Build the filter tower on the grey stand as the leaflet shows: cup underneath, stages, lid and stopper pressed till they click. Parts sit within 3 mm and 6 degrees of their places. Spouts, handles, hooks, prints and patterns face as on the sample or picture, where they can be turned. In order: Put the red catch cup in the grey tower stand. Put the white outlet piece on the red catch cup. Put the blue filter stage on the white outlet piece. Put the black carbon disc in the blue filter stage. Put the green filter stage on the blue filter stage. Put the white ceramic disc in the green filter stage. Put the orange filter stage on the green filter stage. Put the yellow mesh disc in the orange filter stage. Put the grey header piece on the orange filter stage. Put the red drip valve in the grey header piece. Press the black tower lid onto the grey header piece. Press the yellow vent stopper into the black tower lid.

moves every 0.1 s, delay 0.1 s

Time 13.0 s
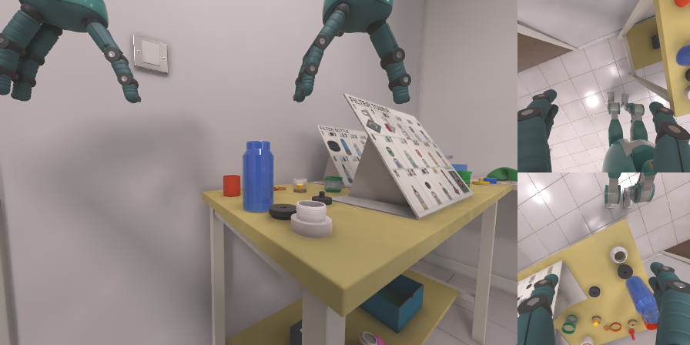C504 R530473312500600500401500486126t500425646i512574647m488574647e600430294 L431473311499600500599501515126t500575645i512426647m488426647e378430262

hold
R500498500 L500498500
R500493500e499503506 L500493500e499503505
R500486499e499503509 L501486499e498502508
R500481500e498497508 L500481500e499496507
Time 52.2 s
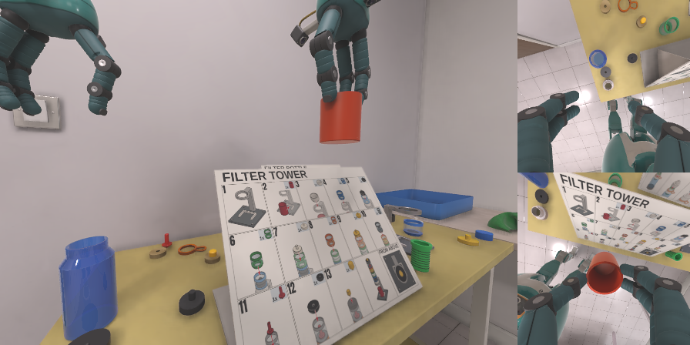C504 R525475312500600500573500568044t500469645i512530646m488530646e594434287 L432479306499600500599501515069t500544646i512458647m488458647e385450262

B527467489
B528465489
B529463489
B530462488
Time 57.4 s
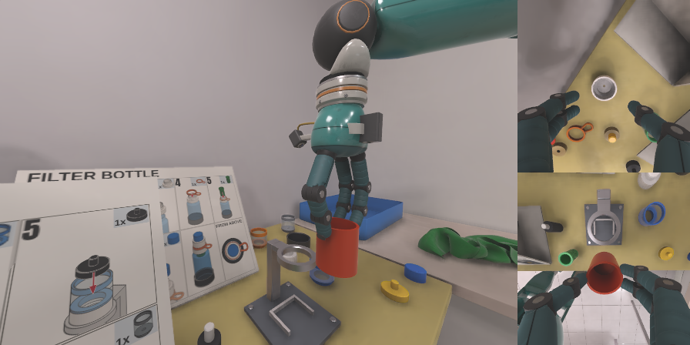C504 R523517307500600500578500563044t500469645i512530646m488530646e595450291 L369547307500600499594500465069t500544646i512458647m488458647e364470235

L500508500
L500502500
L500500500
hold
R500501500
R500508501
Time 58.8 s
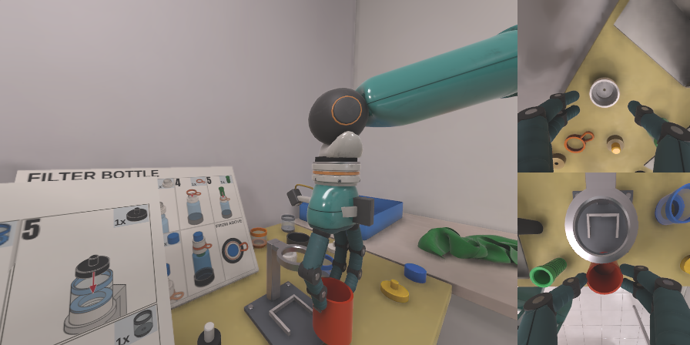C504 R522545310500600499578500563044t500469645i512530646m488530646e590465296 L369550307500600500593500463069t500544646i512458647m488458647e364470235

R485510517
R487504517
R489502514
R490500512
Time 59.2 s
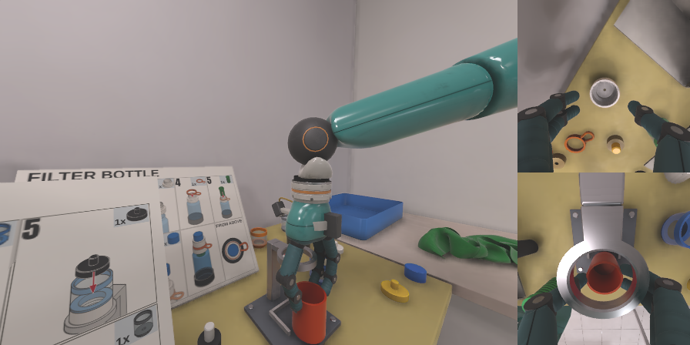C504 R516549318500600499578500563044t500469645i512530646m488530646e583468299 L369550307500600500593500463069t500544646i512458647m488458647e364470235

R491500510
R495502506
R498504503
hold
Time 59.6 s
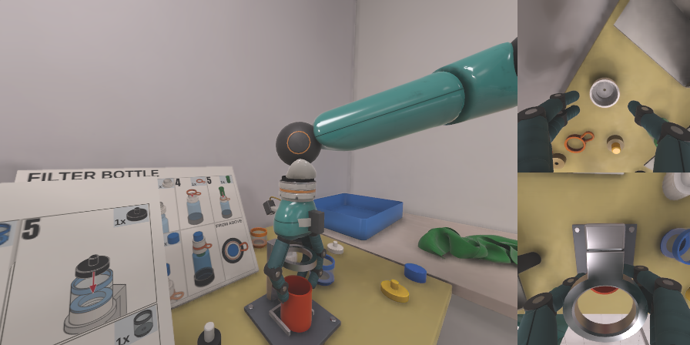C504 R513550321500600499578500563044t500469645i512530646m488530646e580469300 L369550307500600500593500463069t500544646i512458647m488458647e364470235

hold
R500502500
hold
L500501500
L501506500
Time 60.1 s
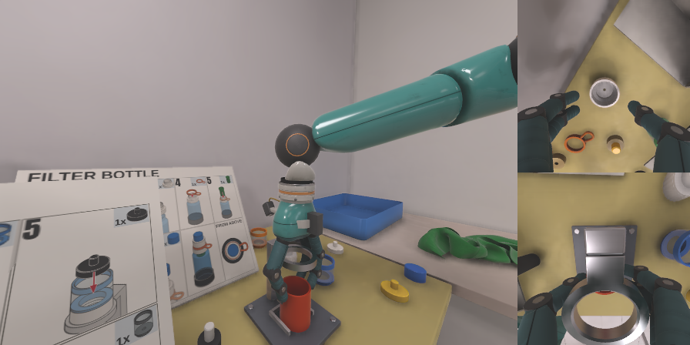C504 R513550321500600500578500563044t500469645i512530646m488530646e580469300 L369550307500600500593500463069t500544646i512458647m488458647e364471236

L501511500
L501517501
L501521501
L501519500
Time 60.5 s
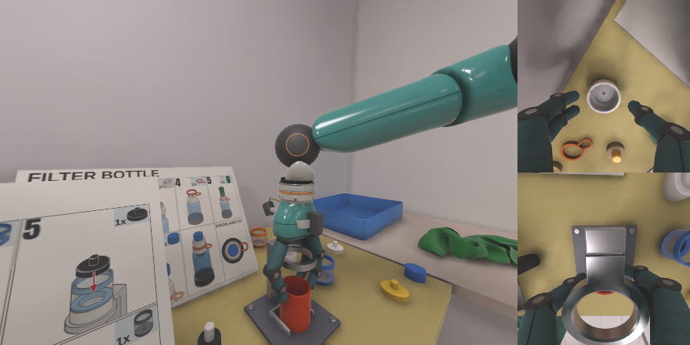C504 R513550321500600500578500563044t500469645i512530646m488530646e580469300 L370557307500600500593500463069t500544646i512458647m488458647e365474237

L500513500
hold
L500502500
hold
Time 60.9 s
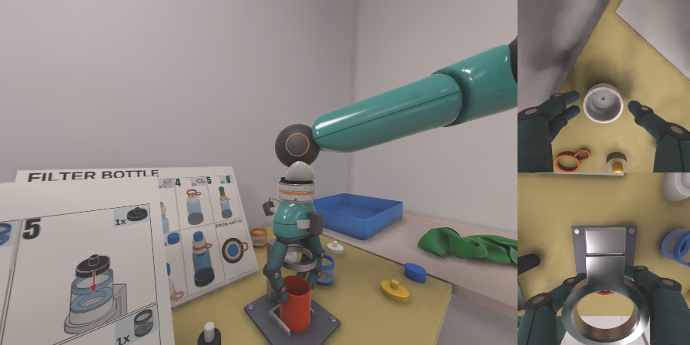C504 R513550321500600500578500563044t500469645i512530646m488530646e580469300 L370561307500600500593500463069t500543646i512458647m488458647e365476237

hold
Rt500511497i500493499m500492498 Lt500496500i500504500m500504500
Rt500504500i500498500m500497500 Lt500495500i500505500m500505500
Rt500499500i500501500m500501500 Lt500495500
Rt500498500i500502500m500502500 Lt500495500i500505500m500505500
Rt500497500i500503500m500503500 Lt500495500i500505500m500505500
Rt500496500i500504500m500504500 Lt500495500i500505500m500505500
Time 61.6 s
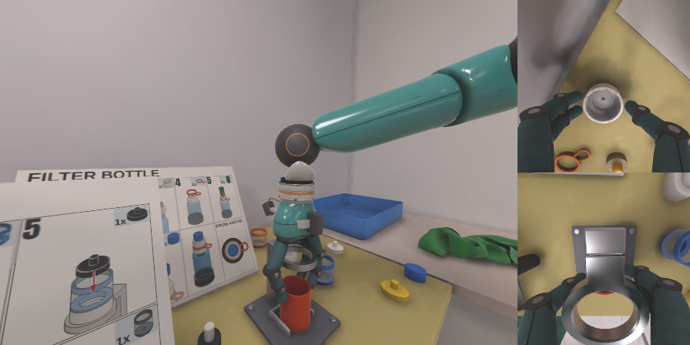C504 R513550321500600500578500563048t500467645i512532646m488532647e580469300 L370561307500600500593500463057t500538646i512463647m488463647e365475237

Rt500488500i500512500m500512500 Lt500495500i500505500m500505500
R500498500t500486500i500514500m500514500 L500498500t500495500i500505500m500505500
R500492500i500512500 L500491500t500499500i500501500m500501500
R500484500 L501481499t500490498i500507499m500507499
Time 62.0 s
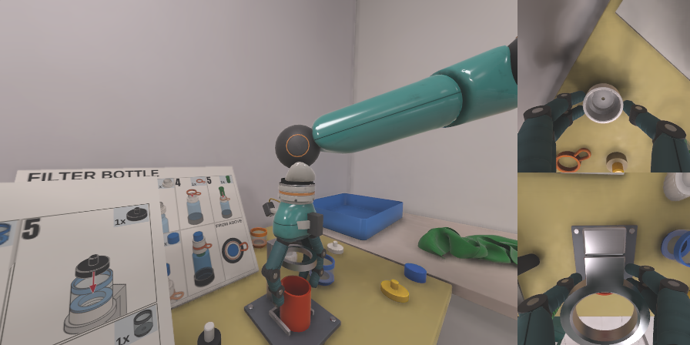C504 R513550321500600500578500563070t500455646i512543647m488543647e580469300 L370560307500600500593500463051t500535646i512467647m488466647e365475237

R500478500 L502468497t500481495i500514497m500514497e498481494
R500475500 L502456495t500474492i500519495m500520495
R500474500 L504450494t500476492i500519495
R501475500 L506449494t500475492i500520495m500521495
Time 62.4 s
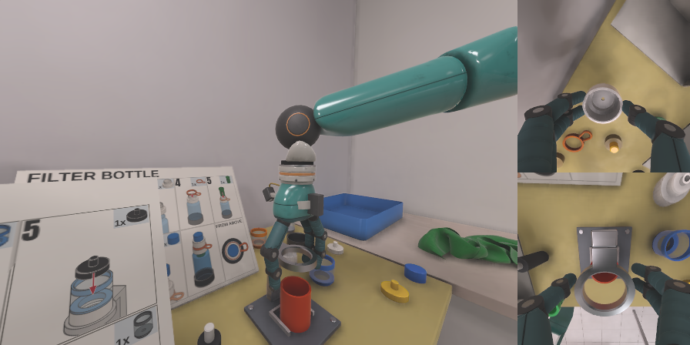C504 R513540321500600500578500563078t500452645i512547646m488547647e581464299 L370544305500600501593501463048t500532645i512468647m488467647e364466232

R502473501e504483497 L508448494
R506472502 L510449493499500499500
R520475509 L513449491
R534479516 L517449490
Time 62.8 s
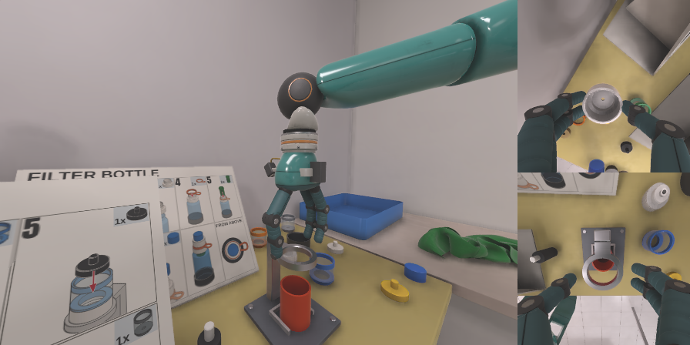C504 R515528322500600500577500563078t500452645i512547646m488547647e586457297 L374521302500600500593500464047t500532645i512468647m488467647e364458228

R543489520 L522452489
R546499521500500500500 L526455489
R546506522e525501486 L531460488e503486499
R546511521 L535465486
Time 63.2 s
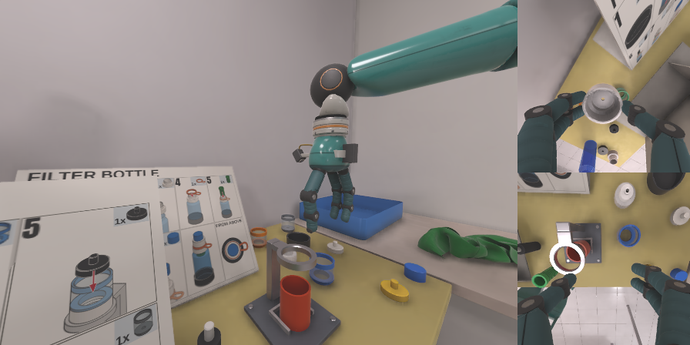C504 R534524331500600500578500563078t500452645i512547646m488547647e597456291 L385500298500600500593500464047t500532645i512468647m488467647e364452227

R544516520 L540472484
R543522520 L545479484
R539525519 L549485484
R533526515 L551491485
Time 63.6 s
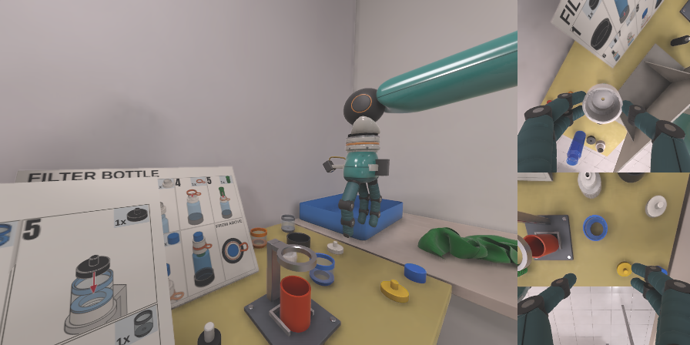C504 R554532340500600499578501563078t500452645i512547646m488547647e604461287 L403488291500600500593501464047t500532645i512468647m488467647e366449230

R521522509 L551494487
R509516505 L552495490e513493527
R503509502 L552496493e518492532
L553497497e522493536
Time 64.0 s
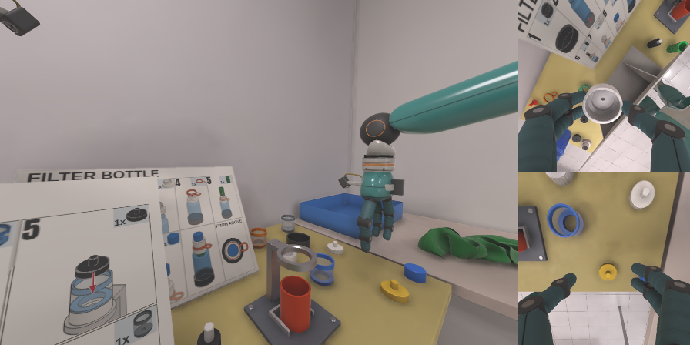C504 R562541344500600499578500563078t500452645i512547646m488547647e606465287 L426486285499600500593501464047t500532645i512468647m488467647e372446241

L553499502e527495540
L553499505e532494540
L552502510e535496539
L551501515e540495537
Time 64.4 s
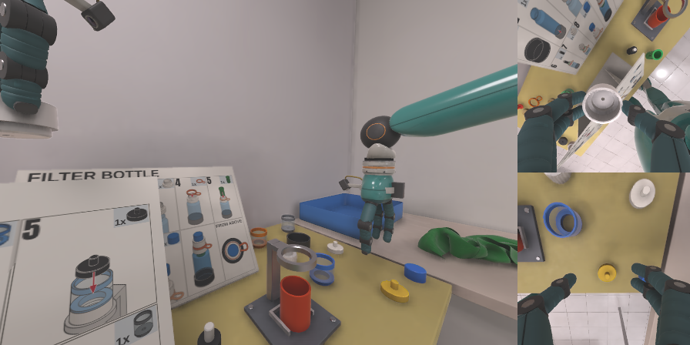C504 R562541344500600499578500563078t500452645i512547646m488547647e606465287 L450485287500600500593500464047t500532645i512468647m488467647e386443259

L550503520e542496534
Re499497500 L547505523
L546505525
L545508527
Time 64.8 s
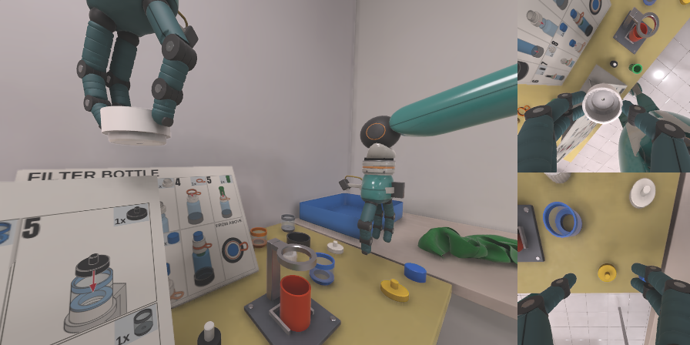C504 R562541344500600500578500563078t500452645i512547646m488547647e605464287 L472487296500600500593500464047t500532645i512468647m488467647e405442273

L543516526500500500500
L542521523
L539529518
L535535514
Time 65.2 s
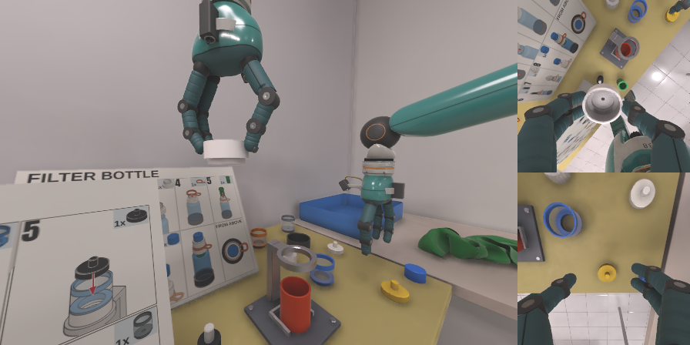C504 R562541344500600500578500563078t500452645i512547646m488547647e605464287 L491495307500600499593500464047t500532645i512468647m488467647e424448282

L530541509
L525545504
L519547500
L514544497501500500500
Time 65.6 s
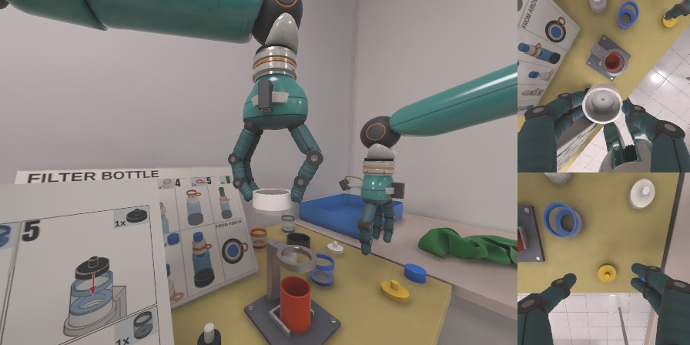C504 R562541344500600500578500563078t500452645i512547646m488547647e605464287 L504513310500600499593500464047t500532645i512468647m488467647e434458286

L509533496
L505521497
L502510498
hold
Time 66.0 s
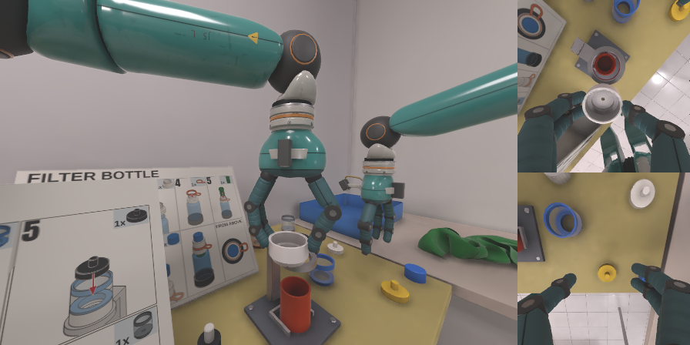C504 R562541344500600500578500563078t500452645i512547646m488547647e605464287 L507526308500600500593500464047t500532645i512468647m488467647e436463287

hold
hold
L503501508
L507502517
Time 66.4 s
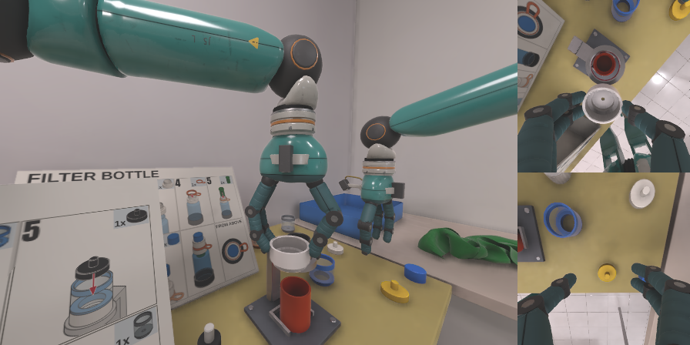C504 R562541344500600500578500563078t500452645i512547646m488547647e605464287 L508527310500600500593500463047t500532645i512468647m488467647e437464287

L511503523
L512504525
L508507518
L504510509
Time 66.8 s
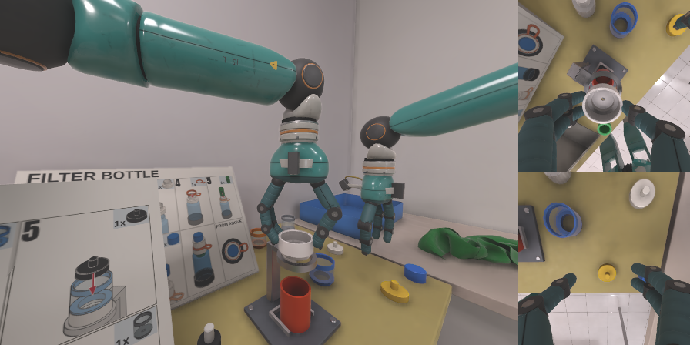C504 R562541344500600500578500563078t500452645i512547646m488547647e605464287 L512529319500600499593500463047t500532645i512468647m488467647e445466287

L501512504
L500513501
L500514500
L500517500
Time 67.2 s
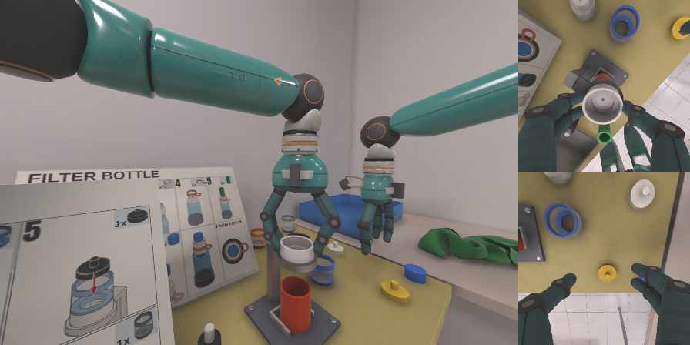C504 R562541344500600500578500563078t500452645i512547646m488547647e605464287 L513533320500600500593500464047t500532645i512468646m488467646e446468287

L500516500
L500512499
L500505499
L499499499
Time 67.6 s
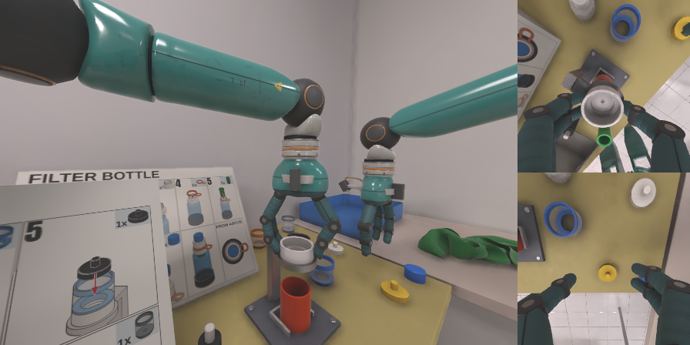C504 R562542344500600499578500563078t500452645i512547646m488547647e605464287 L513533320500600500593500464047t500532645i512468646m488467646e447469287

L500498499
hold
hold
hold
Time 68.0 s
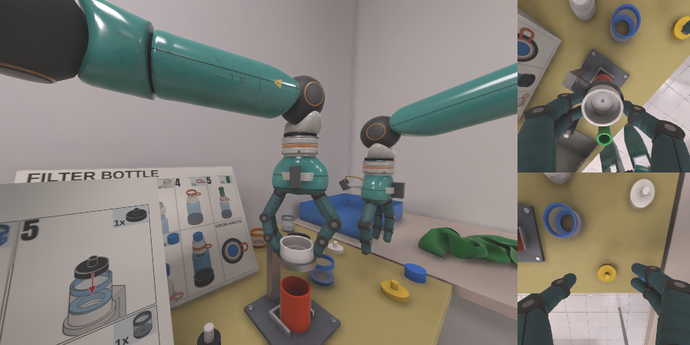C504 R562541344500600500578500563078t500452645i512547646m488547647e605464287 L513533320500600500593500464047t500532645i512468646m488467646e446468287

L500498499
L500497499
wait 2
Rt500503500i500498500m500498500 L500499499t500487497i500510498m500511498
R498500500t500511500i500492500m500492500 L500501499t500499500i500501500m500501500
R491499501500498500500t500503500i500498500m500498500 Lt500501500i500498500m500498500
R482497503500494500500t500512499i500490500m500490500 Lt500503500i500497500m500497500
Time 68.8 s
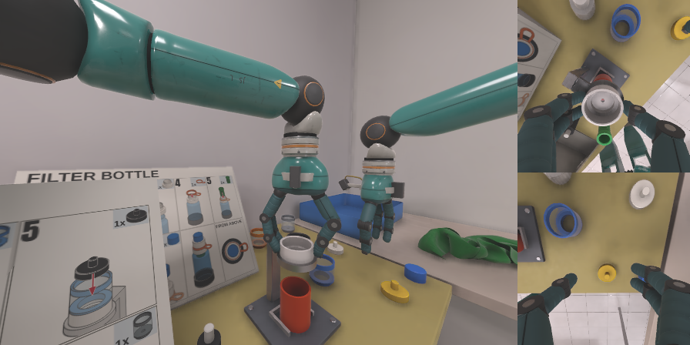C504 R561541344500600500577500563069t500457646i512543646m488543647e604464288 L513533320500600500593500464049t500533645i512467647m488466647e446468287

R468497506500490500500t500498500i500500501m500500501 L500499500t500503500i500497500m500497500
R456499508500487500500i500501500m500501500 L499497500t500509500i500493500m500493500
R452502509501486500500i500503500m500503500 L499490500i500493500m500493500
R456506508501486500500 L498483500m500495500
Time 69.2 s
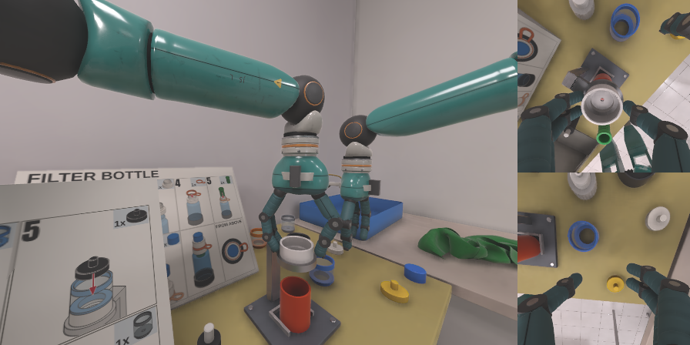C504 R545540347500600500566500575067t500458646i512542647m488542647e593467295 L513532320500600500593500464060t500539645i512462647m488461647e446467287

R471511505500489500500e476506512 L488480501500496500500m500498500
R487515502500493500500 L475479503500492500500i500499500
R496510501 L462480503500488500500
L453481501499486500500
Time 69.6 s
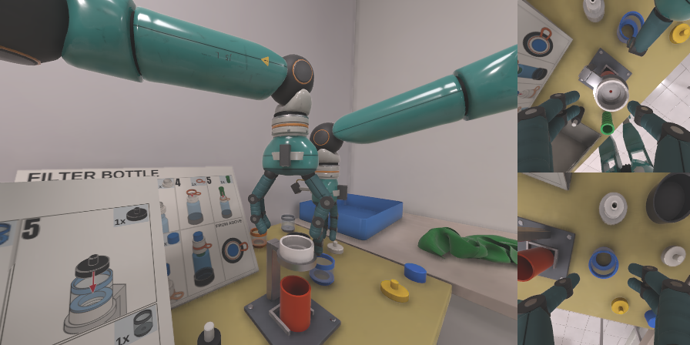C504 R535545349500600500555500584069t500457646i512543647m488542647e586469298 L505523321500600500596500471067t500543645i512458647m488458647e436461287

L449486498499485500500
L448488497499484500500e453489489
L448490495499485500500
L448493493499485500500
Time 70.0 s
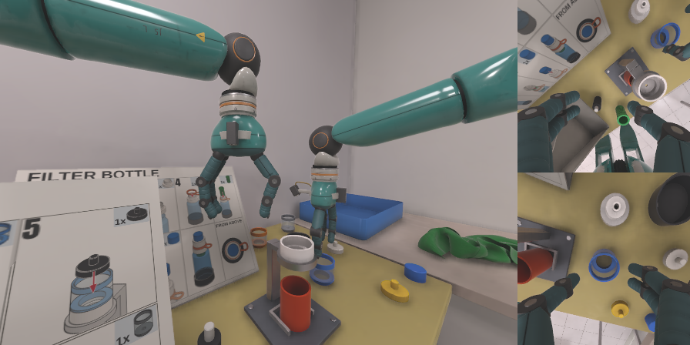C504 R535545349500600500555500584069t500457646i512543647m488542647e586469298 L482516320500600500600500495067t500543645i512458647m488458647e415457282

L447496491499485500500
L448498490500485500500
L448499489500485500500
L448500488499485500500
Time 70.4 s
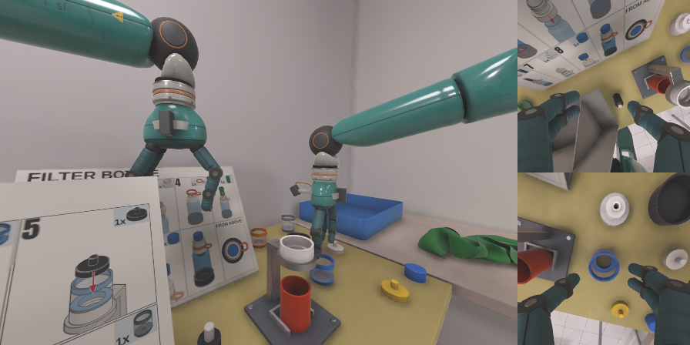C504 R535545349500600500555500584069t500457646i512543647m488542647e586469298 L459515315501600500598499518067t500543645i512458647m488458647e395456272

L448501487499485500500
L450502485499485500500
L450501483499485500500e468494464
L451501481499485500500
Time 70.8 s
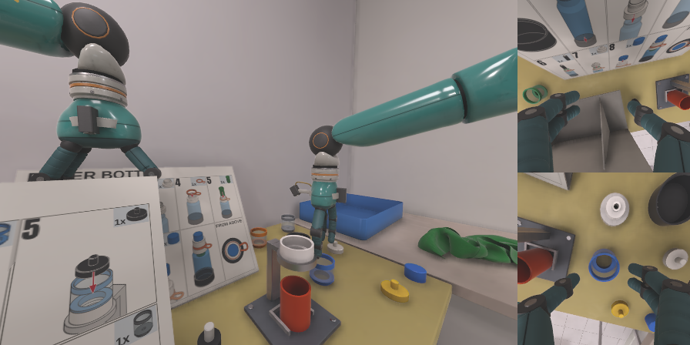C504 R535545349500600500555500584069t500457646i512543647m488542647e586469298 L436515309501600499592499540067t500543645i512458647m488458647e379455256

L451501478500485500500
L453502477500485500500
L454501475499485500500
L454501472499485500500
